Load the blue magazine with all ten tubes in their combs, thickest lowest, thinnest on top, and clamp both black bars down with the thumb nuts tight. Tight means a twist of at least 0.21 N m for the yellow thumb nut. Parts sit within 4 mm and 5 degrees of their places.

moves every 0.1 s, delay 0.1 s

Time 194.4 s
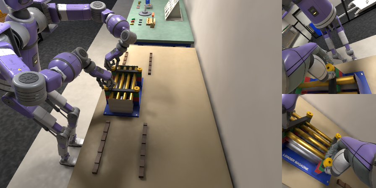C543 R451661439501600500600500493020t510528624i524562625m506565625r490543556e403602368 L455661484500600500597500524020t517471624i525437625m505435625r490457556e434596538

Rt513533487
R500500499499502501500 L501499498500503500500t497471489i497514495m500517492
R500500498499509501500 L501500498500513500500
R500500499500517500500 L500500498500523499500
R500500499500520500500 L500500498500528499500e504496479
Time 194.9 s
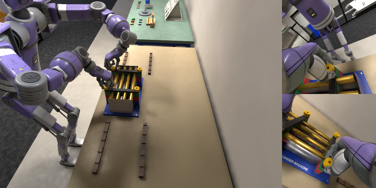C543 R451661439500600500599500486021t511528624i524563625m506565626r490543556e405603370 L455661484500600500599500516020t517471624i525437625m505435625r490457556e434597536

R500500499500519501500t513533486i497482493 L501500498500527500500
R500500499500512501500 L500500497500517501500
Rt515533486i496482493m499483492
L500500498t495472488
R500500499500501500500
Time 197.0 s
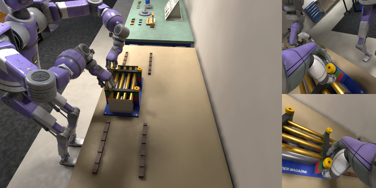C543 R451661438500600500592500461043t515518624i523577625m506575626r490540566e409605375 L455661483501600501539498592038t516480624i524427625m506427625r490460565e425594560

L499500500498489500500i500505500m500505500
Lt500496500i500506500m500505500
L500501500500500500500t500497500i500505500m500505500
Lt500497500i500506500m501505500
Lt500496500i500501500m501505500
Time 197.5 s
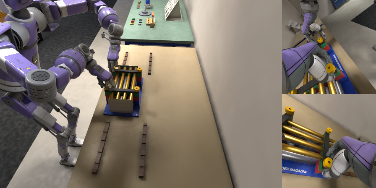C543 R451661438500600500592500461042t515518624i523575625m506575626r490540566e409605375 L455661483500600500511500599026t515475624i524434626m506434625r490460566e421591565

Lt501495499i499504499m500503499
L500500500500502500500t502483495i498510497m499508496r500500498
L500500500500512500500t503472490i498516494m499513493r500500497
L500500500500523500500t503469488i498517494m499515493
L500500500500528500500t503469488i497518494m500515493r500500497
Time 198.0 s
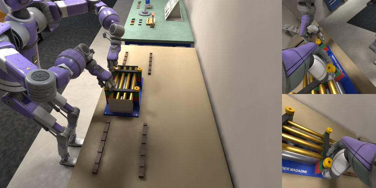C543 R451661438500600500592500461042t515518624i523575625m506575626r490540566e409605375 L455661483500600500523500597021t516473624i524436625m506437625r490459564e422592564

L500500500500530500500r500500497e513504479
L500500500500529500500
L500500500501527500500r500500497
L500500500501517500500
hold
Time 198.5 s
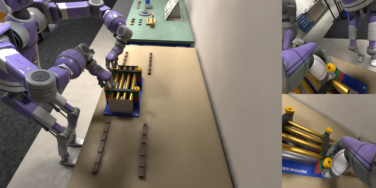C543 R451661438500600500592500461042t515518624i523575625m506575626r490540566e409605375 L455661483500600500569500573021t517472624i524436626m507437625r490459560e429596553

Lt500470488m499514494r500499498
L500500501500500500500
hold
L500500501500502500500t499470489r500499498
L500500501500515500500
L500500501500529500500e510500475
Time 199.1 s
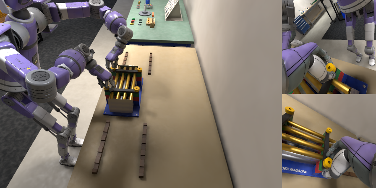C543 R451661438500600500592500462042t515518624i523575625m506575626r490540566e409605375 L455661483500600500571500571021t517472624i524435626m506437625r490458557e429596551

L500500500500536500500
L500500500501535500500
L500500501501521500500
Lt497471488r500499500
hold
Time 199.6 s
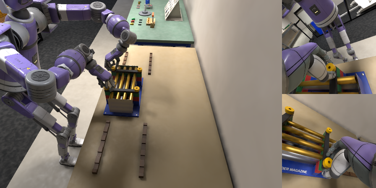C543 R451661438500600500592500461042t515518624i523575625m506575626r490540566e409605375 L455661483500600500597500526020t518472624i523435626m506438625r490458556e434597538

hold
L500500501500513500500e502496490
L500500501500523500500
L500500501500517500500t495471488
hold
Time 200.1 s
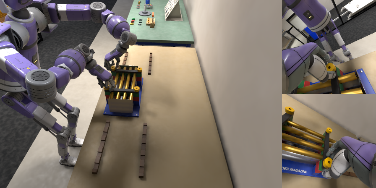C543 R451661438500600500592500461042t515518624i523575625m506575626r490540566e409605375 L455661483499600500600501508020t519472624i523435626m506438625r490457556e435596534

hold
R498494493t500497500i500503500m500503500 Lt497478493i499514496m500510496
R496486483t500492500i500510500m500508500 Lt498492498i500505499m500504499
R494476471t500487500i500514500m500513500e480482475 Lt500501500i500499500m500499500
R491468462 L500499502t500501500i499499500
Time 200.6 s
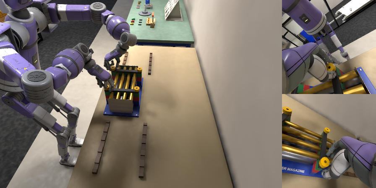C543 R450658435500600500592500462048t515515624i523579626m506579626r490540566e406603372 L455661483499600499600501503021t519472624i524435626m506438625r490457556e435596533

R490463455 L500492503501499499500t499502500i499498500m500498500
R489461452 L500483506500495499500t499500500i500500499m500500499
R489463454 L500473515500485500500t500503500i500497500m500498499
R491467460 L499468526500474500500t498508500i500492500m501491499r500502504e487481543
R494475470 L499469536500465500500t498513500i500487500m501485500r500501505e479481555
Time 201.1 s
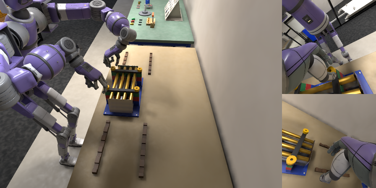C543 R445639411500600500592500462069t515505624i523589625m506589626r490540566e385593354 L455654486500600500599500513026t519474624i523432626m505435625r490457556e434593539

R496483480 L498471543500458500500t497516500i500484499m501483500r500501505e469485563
R498492490 L498472546499456500500t498515500i501485499m500485500r500501506e461490564
L498473544499457501500e456491557
R500500500 L498476540500461501500r500501504e459493545
L499479534500466501500i500499500e461495536
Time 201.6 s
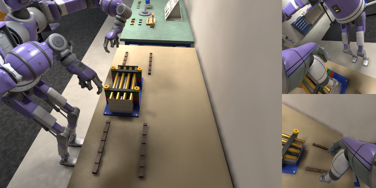C543 R442631401500600500592500462069t515505624i523589625m506589626r490540566e375590349 L454638509501600500563500578067t516494624i524412625m506412625r490459564e416585571

L499486525500475501500
L499490516500484500500
L500495507500493500500
hold
L501500500
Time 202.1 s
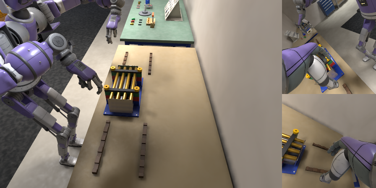C543 R442631402500600500592500462069t515505624i523589625m506589626r490540566e375590350 L454631521500600500526500597070t515496624i524411625m506411625r490460566e403584583

hold
hold
hold
hold
hold
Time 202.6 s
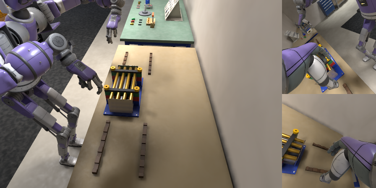C543 R443631402500600500592500461069t515505624i523589625m506589626r490540566e375590350 L454631521500600500526500596070t515496624i524411625m506411625r490460566e403584583

hold
hold
hold
hold
hold
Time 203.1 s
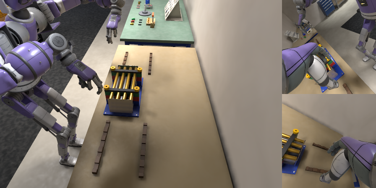C543 R443631402500600500592500461069t515505624i523589625m506589626r490540566e375590350 L454631521500600500527500596070t515496624i524411625m506411625r490460566e403584583

done
